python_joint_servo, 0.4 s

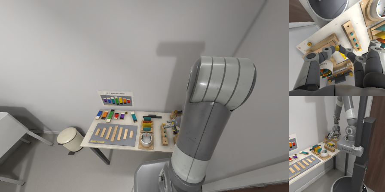R joints 5 13 -27 139 3 35 -95, 356 -171 205, 0 1 -100, 71 70 1, 8, tips 0 -16 175, 30 106 172, 0 15 178, -30 106 172. Torso joints 867. Base. Camera 23 145 923, 73 -10 -67, -13 -99 0
arm.servo_j([0.086, 0.218, -0.467, 2.431, 0.057, 0.610, -1.660])
arm.gripper.move(0.008)
arm.move_thumb(0.000, -0.016, 0.175)
arm.move_index(0.030, 0.106, 0.172)
arm.move_middle(0.000, 0.015, 0.178)
arm.move_ring(-0.030, 0.106, 0.172)
torso.move(0.867)
base.move(0.000, 0.000, 0.000)

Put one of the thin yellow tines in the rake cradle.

arm.servo_j([0.339, 0.335, -0.461, 2.268, 0.088, 0.683, -1.979])
arm.gripper.move(0.000)
arm.move_thumb(0.000, -0.010, 0.173)
arm.move_index(0.030, 0.108, 0.171)
arm.move_middle(0.000, 0.004, 0.174)
arm.move_ring(-0.030, 0.108, 0.171)
